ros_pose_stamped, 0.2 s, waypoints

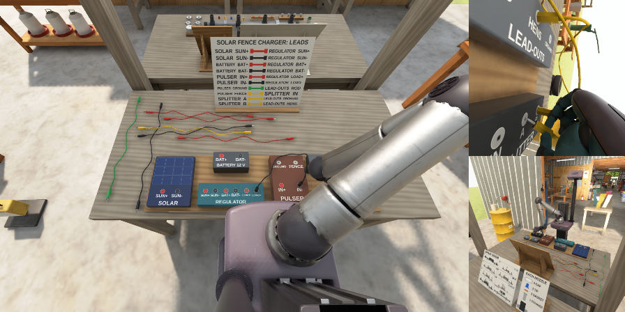R 222 -315 928, -60 -51 -61, 65 -76 1, 0, tips 18 35 106, 19 56 109, 6 46 63, -10 43 56, -22 42 51. Base. Head 0 62. Camera 5 152 1643, 47 0 -88, 0 -100 0
pose: {position: {x: 0.2219, y: -0.3151, z: 0.9283}, orientation: {x: 0.844, y: 0.308, z: -0.411, w: 0.153}}
gripper: {position: 0.0004}
thumb: {thumb_x: 0.0177, thumb_y: 0.0354, thumb_z: 0.1061}
index: {index_x: 0.0185, index_y: 0.0560, index_z: 0.1093}
middle: {middle_x: 0.0063, middle_y: 0.0456, middle_z: 0.0625}
ring: {ring_x: -0.0100, ring_y: 0.0430, ring_z: 0.0561}
little: {little_x: -0.0220, little_y: 0.0419, little_z: 0.0506}
base: {forward: 0.0000, left: 0.0000, turn_left: 0.000}
head: {pan: -0.001, tilt: 1.081}

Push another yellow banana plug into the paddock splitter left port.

pose: {position: {x: 0.2226, y: -0.3099, z: 0.9279}, orientation: {x: 0.844, y: 0.309, z: -0.412, w: 0.152}}
gripper: {position: 0.0000}
thumb: {thumb_x: 0.0207, thumb_y: 0.0584, thumb_z: 0.0910}
index: {index_x: 0.0247, index_y: 0.0317, index_z: 0.0887}
middle: {middle_x: 0.0063, middle_y: 0.0456, middle_z: 0.0624}
ring: {ring_x: -0.0101, ring_y: 0.0432, ring_z: 0.0561}
little: {little_x: -0.0214, little_y: 0.0419, little_z: 0.0513}
base: {forward: 0.0000, left: 0.0001, turn_left: 0.000}
